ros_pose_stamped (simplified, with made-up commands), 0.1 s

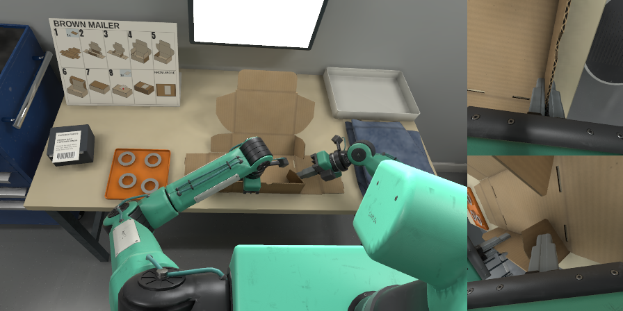R 533 -109 849, 0 70 -71, -2 -71 -70, 0. L 491 66 837, 2 -1 -100, -100 1 -2, 3. Base. Camera 36 192 1733, 54 -8 -84, -2 -100 8
right_pose: {position: {x: 0.5331, y: -0.1085, z: 0.8494}, orientation: {x: -0.925, y: 0.009, z: 0.003, w: 0.379}}
right_gripper: {position: 0.0000}
left_pose: {position: {x: 0.4906, y: 0.0665, z: 0.8369}, orientation: {x: -0.704, y: 0.710, z: -0.011, w: 0.003}}
left_gripper: {position: 0.0027}
base: {forward: 0.0000, left: 0.0000, turn_left: 0.000}

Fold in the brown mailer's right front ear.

right_pose: {position: {x: 0.5169, y: -0.0760, z: 0.8505}, orientation: {x: -0.925, y: 0.010, z: 0.000, w: 0.379}}
left_pose: {position: {x: 0.4897, y: 0.0664, z: 0.8364}, orientation: {x: -0.702, y: 0.712, z: -0.008, w: 0.002}}
left_gripper: {position: 0.0000}
base: {forward: 0.0000, left: 0.0000, turn_left: 0.001}
